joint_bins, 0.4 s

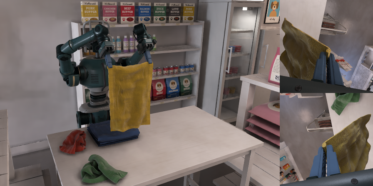R joints 131 15 -98 54 -81 89 -52, 603 -119 1427, 56 0 -83, -83 0 -56, 4. L joints 135 14 -106 53 -75 86 -52, 605 119 1430, 56 1 -83, 83 0 56, 4. Torso joints 490. Base. Camera 1821 -563 1723, -84 43 -33, 45 89 1

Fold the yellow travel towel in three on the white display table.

128 128 129 128 127 129 128 0 128 128 128 128 128 128 128 0 129 128 128 128
